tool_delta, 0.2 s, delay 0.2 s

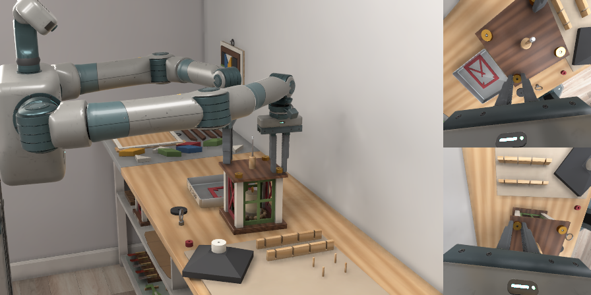R 171 720 1978, 0 100 0, -97 0 -22, 23. L 15 719 2067, 0 100 -1, -17 -1 -99, 22. Base. Camera 918, 0 31 95, 100 1 0

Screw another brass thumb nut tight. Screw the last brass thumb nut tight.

R501501501500501619478 L500500500501500619478 B500500500
